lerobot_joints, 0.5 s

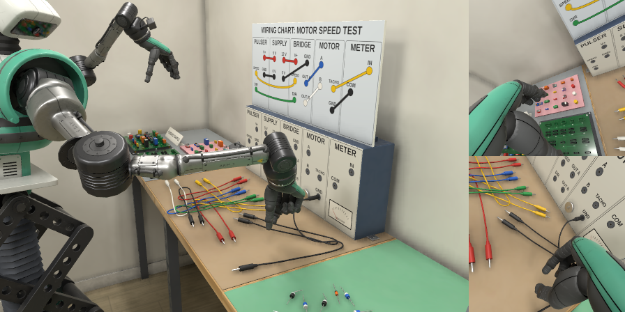R joints -17 67 36 70 96 -78 -49, 358 -625 78, -14 11 -98, 94 32 -10, 8, tips 15 31 124, 15 63 125, 7 44 74, -9 40 65, -21 39 60. L joints 91 9 -55 97 47 -114 65, 489 -39 353, 0 0 -100, -100 0 0, 96, tips 15 12 123, 21 -106 124, 4 -106 125, -13 -107 122, -28 -104 102. Torso joints 254. Base. Camera -292 -1152 510, 67 67 -31, 70 -71 -1
{"right_j1.pos": -16.9, "right_j2.pos": 67.3, "right_j3.pos": 36.1, "right_j4.pos": 70.2, "right_j5.pos": 96.0, "right_j6.pos": -78.4, "right_j7.pos": -49.4, "right_grip.pos": 8, "right_thumb_x.pos": 15.4, "right_thumb_y.pos": 30.6, "right_thumb_z.pos": 124.5, "right_index_x.pos": 15.3, "right_index_y.pos": 62.9, "right_index_z.pos": 125.2, "right_middle_x.pos": 6.5, "right_middle_y.pos": 43.7, "right_middle_z.pos": 74.4, "right_ring_x.pos": -9.4, "right_ring_y.pos": 40.0, "right_ring_z.pos": 65.4, "right_little_x.pos": -21.4, "right_little_y.pos": 39.1, "right_little_z.pos": 59.5, "left_j1.pos": 91.3, "left_j2.pos": 9.4, "left_j3.pos": -55.0, "left_j4.pos": 97.4, "left_j5.pos": 47.4, "left_j6.pos": -114.5, "left_j7.pos": 64.9, "left_grip.pos": 100, "left_thumb_x.pos": 15.1, "left_thumb_y.pos": 12.0, "left_thumb_z.pos": 123.1, "left_index_x.pos": 21.1, "left_index_y.pos": -105.7, "left_index_z.pos": 124.2, "left_middle_x.pos": 4.0, "left_middle_y.pos": -106.2, "left_middle_z.pos": 125.3, "left_ring_x.pos": -12.5, "left_ring_y.pos": -106.9, "left_ring_z.pos": 121.6, "left_little_x.pos": -28.1, "left_little_y.pos": -104.4, "left_little_z.pos": 102.2, "t1.pos": 253.7, "forward.pos": 0.0, "left.pos": 0.0, "turn_left.pos": 0.0}

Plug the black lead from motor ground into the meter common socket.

{"right_j1.pos": -4.2, "right_j2.pos": 72.7, "right_j3.pos": 20.9, "right_j4.pos": 53.6, "right_j5.pos": 105.6, "right_j6.pos": -94.4, "right_j7.pos": -88.5, "right_grip.pos": 8, "right_thumb_x.pos": 15.4, "right_thumb_y.pos": 30.7, "right_thumb_z.pos": 124.5, "right_index_x.pos": 14.9, "right_index_y.pos": 63.4, "right_index_z.pos": 125.6, "right_middle_x.pos": 6.5, "right_middle_y.pos": 43.7, "right_middle_z.pos": 74.4, "right_ring_x.pos": -9.4, "right_ring_y.pos": 40.0, "right_ring_z.pos": 65.2, "right_little_x.pos": -21.3, "right_little_y.pos": 39.1, "right_little_z.pos": 59.5, "left_j1.pos": 91.4, "left_j2.pos": 9.4, "left_j3.pos": -55.0, "left_j4.pos": 97.4, "left_j5.pos": 47.4, "left_j6.pos": -114.5, "left_j7.pos": 64.9, "left_grip.pos": 100, "left_thumb_x.pos": 15.1, "left_thumb_y.pos": 12.0, "left_thumb_z.pos": 123.1, "left_index_x.pos": 21.1, "left_index_y.pos": -105.7, "left_index_z.pos": 124.2, "left_middle_x.pos": 4.0, "left_middle_y.pos": -106.2, "left_middle_z.pos": 125.3, "left_ring_x.pos": -12.5, "left_ring_y.pos": -106.9, "left_ring_z.pos": 121.6, "left_little_x.pos": -28.1, "left_little_y.pos": -104.4, "left_little_z.pos": 102.2, "t1.pos": 253.6, "forward.pos": 0.1, "left.pos": 0.0, "turn_left.pos": 0.0}
